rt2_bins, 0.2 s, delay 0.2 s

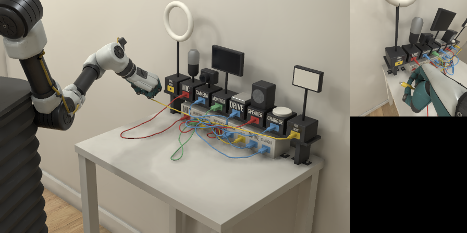R 549 -320 98, 41 9 -91, 22 -97 1, 0, tips 18 35 107, 19 54 109, 7 45 62, -10 43 56, -22 42 51. Base. Camera -1119 -923 809, 87 27 -41, 29 -96 1

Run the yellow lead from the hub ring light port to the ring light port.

0 131 132 128 128 128 119 255 128 128 128 128 128 128 128 128 128 128 128 128 128 128 128 128 128 128
